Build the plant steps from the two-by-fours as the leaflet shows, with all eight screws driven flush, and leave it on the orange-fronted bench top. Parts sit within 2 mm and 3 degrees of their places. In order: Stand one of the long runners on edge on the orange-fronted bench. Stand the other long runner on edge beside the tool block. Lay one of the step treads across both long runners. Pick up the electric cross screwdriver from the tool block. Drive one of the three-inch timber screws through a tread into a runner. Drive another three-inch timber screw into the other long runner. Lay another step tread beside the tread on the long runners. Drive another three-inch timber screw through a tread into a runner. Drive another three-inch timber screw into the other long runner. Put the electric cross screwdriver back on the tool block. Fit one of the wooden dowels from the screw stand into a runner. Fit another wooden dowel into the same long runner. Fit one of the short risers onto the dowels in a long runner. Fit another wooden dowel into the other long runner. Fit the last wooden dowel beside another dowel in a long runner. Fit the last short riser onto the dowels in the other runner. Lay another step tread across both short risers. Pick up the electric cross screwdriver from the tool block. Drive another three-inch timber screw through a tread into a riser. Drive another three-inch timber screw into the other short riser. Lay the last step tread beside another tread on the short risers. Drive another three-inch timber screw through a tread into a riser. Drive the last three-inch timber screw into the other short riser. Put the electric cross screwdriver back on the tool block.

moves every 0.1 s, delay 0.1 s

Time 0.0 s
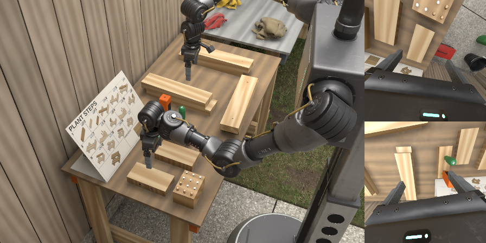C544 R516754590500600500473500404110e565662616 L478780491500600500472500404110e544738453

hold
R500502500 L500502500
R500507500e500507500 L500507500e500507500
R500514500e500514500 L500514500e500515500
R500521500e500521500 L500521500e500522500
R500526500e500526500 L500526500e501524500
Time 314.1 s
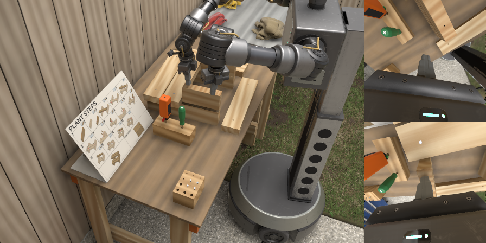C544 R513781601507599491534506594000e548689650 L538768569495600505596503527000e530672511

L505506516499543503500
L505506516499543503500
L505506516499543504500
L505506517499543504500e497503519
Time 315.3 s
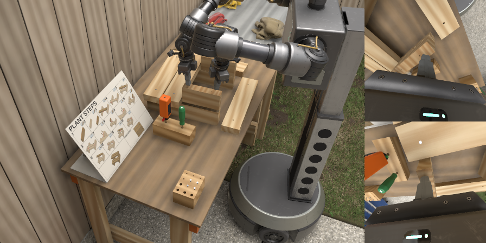C544 R513781601507599491534506594000e548689650 L544777589493599509523510403000e526678534

L501512503500506501500
hold
hold
L501500499
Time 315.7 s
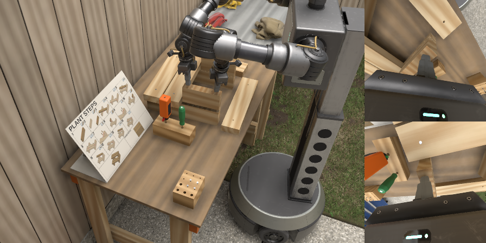C544 R512781601508599491534506594000e548689650 L544781590493599509514510402000e525682536

hold
R500502501 L500502500
R500506500 L500506500
R500510500 L500510500
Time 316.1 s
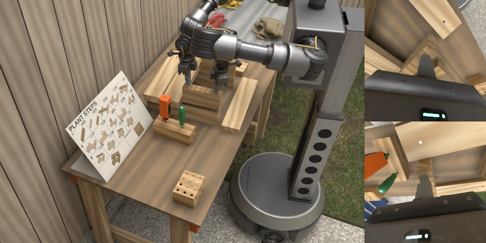C544 R513781601507599491534506594000e548689650 L544782590493599510515510402000e525683536

R500512500 L500511500
R500511500 L500510500
R500514500 L500514500
R500517500 L499516500
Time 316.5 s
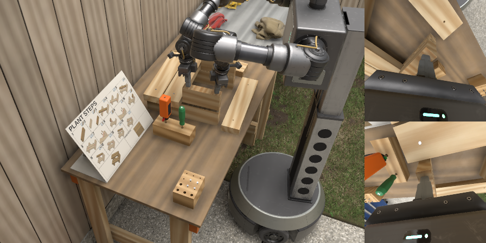C544 R513784601507599491534506594000e548691649 L545784590492599510514511402000e525685536

R500519500 L499518500
R500519500 L500519500
hold
hold
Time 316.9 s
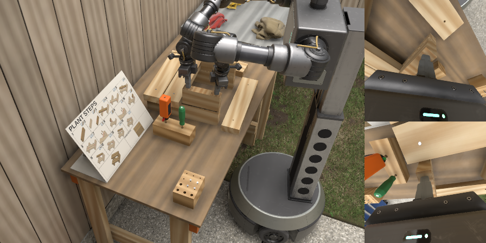C544 R513785601506599491534507594000e548692649 L545786590492599509514511402000e525687537

hold
R500519500 L500520500
R500523500 L500524500
R500525500 L499524500
R500527500
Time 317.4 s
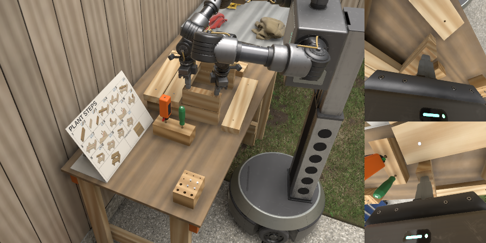C544 R513786601505599491534507594000e548693649 L545787590491599509514511402000e524688537

hold
L500521500
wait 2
R500506500 L500501500
R501488504 L499484498500498498500
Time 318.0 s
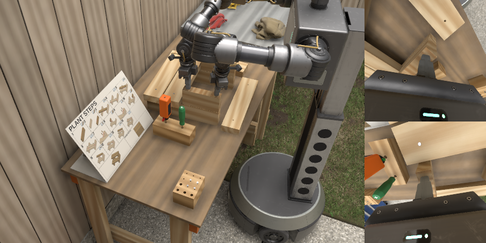C544 R513787601505600491534507594000e548694648 L545787590491599509514510402000e524688537

R508477523 L497474492501485497500e504474489
R516471545500501500540e501470555 L497469485502470497500e504472478
R525479563501502501540e505475569 L499476481502460496500e503481475
R526490571501502501540e509482572 L497484481502457496500e503488475
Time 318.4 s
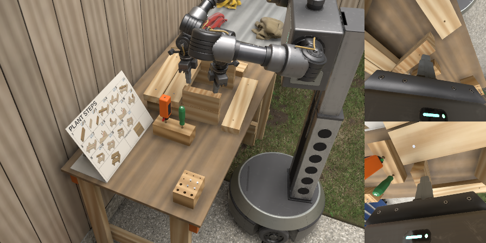C544 R514781609507599491535506594000e548687659 L543780587493599509532511406000e525681533

R524499574502502500540 L493490480502456495500e503492476
R522501574502502500540 L492492480502456495500e504493479
R523500572502502501540 L494492481502456496500
R525499573502502501540 L497492482501455496500
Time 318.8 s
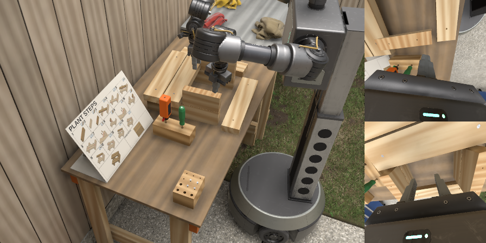C544 R524778637505600493537504593054e553681686 L541774579494600508579509439000e527677523

R526498573502502501540 L498492483501455496500
R525499573503502501528 L496492484501455496500
R524500574503503501500e538494554 L495494484501455497500e505493484
R524500572503503501500 L494494484501455497500
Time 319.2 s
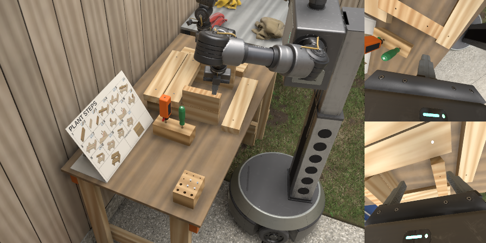C544 R534777665503600496540503592110e565679711 L540771573495600506600505495000e528675516

R524500572502502501500 L496494484501455497500
R525502571502502501500e548511549 L497493484501455497500
R523515568502502501500 L497493484501456497500
R520531561 L496493484500455497500
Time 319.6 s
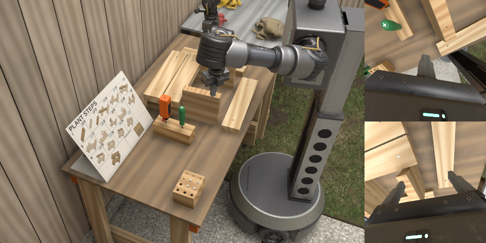C544 R543777692501600498543501591110e583679730 L538768567496600505585501552000e530673509

R514550544e522540522 L495494485500455497500e506494486
R507560525501501501500 L494494484500455498500e507492487
R503562510 L495494483500455498500
R501555502e493538497 L496493483500455498500
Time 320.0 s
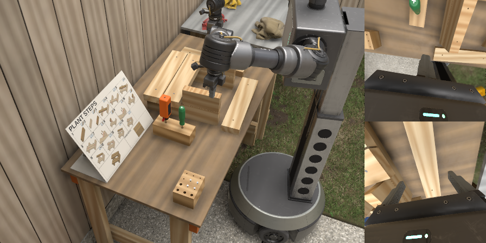C544 R550794710501600499544501590110e593693740 L536766561497600503541498591000e533671503

R500545499e494535496 L496492483501455498500
R500535499e497528497 L496492483500455498500
R500520500 L495492482500456498500
R500509499 L495492482500456498500
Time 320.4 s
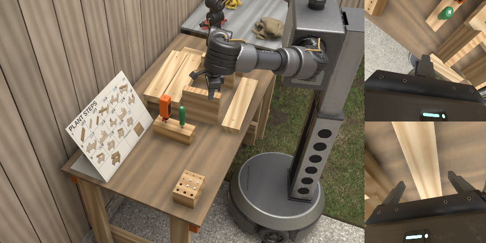C544 R550812711500600500544500590110e591706739 L534762554498600503483497598000e536669497

L495492481500457499500
L495491480499458499500e509495484
L495491480499463499500e510494485
L495492482499468499500e510494486
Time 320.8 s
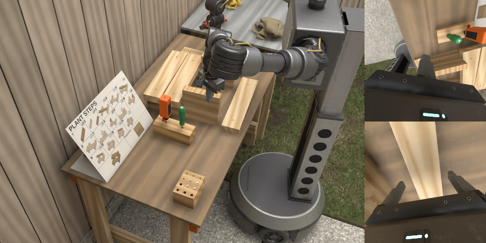C544 R550814711500600500544500590110e591707738 L532759547499600501432498573000e539668490

L496494484499475499500
L496494487500481500500
L498496492500489500500
hold
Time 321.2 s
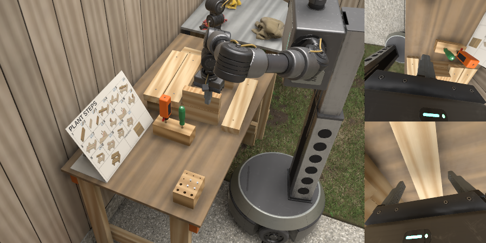C544 R550814711500600500544500590110e591707738 L531756541499600500410499544000e543667484

hold
hold
hold
R501515500
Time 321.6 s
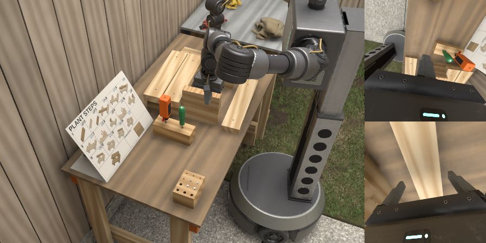C544 R550814711500600500544500590110e591707738 L530756540499600500408499540000e543667484

R501530500
R501535500
R500528500
R500516500500500500500
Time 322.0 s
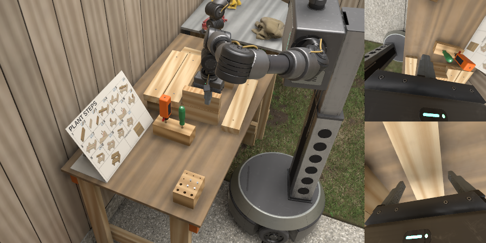C544 R550823711500600500544500590110e589713737 L530756540499600500408499540000e543667484

hold
hold
R501500500500500500463
hold
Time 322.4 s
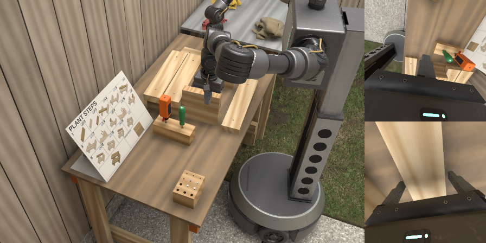C544 R550827711500600500544500590110e588716736 L530756540499600500408499540000e543667484

hold
hold
hold
hold
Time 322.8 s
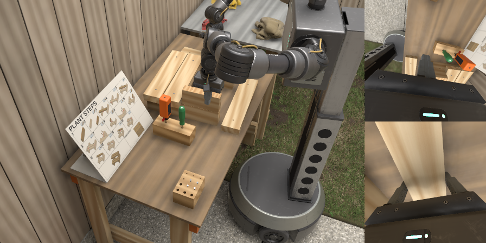C544 R550827711500600500544500590089e588716736 L530756540499600500408499540000e543667484

hold
hold
R500481500
R500461500
R498439499
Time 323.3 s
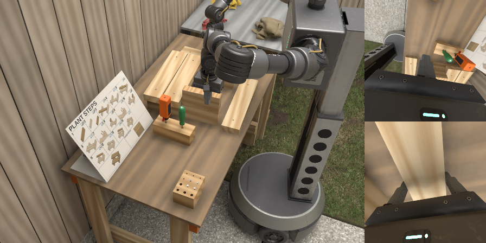C544 R550824711500600500544500590089e589715736 L530756540500600500408500540000e543667484

R499426499e513456512
R499420499e513453509
R499420497e512455506
R497426488500505500500e505461500
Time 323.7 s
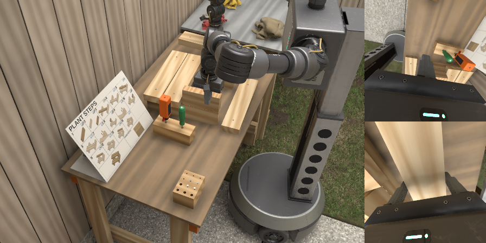C544 R550797711500600500544500590089e594700740 L530756540499600500408500540000e543667484

R494433478500511500500e496461493
R490448463500518500500e482461482
R488466452500523500500e471471474
R487483445501527500500e464484470
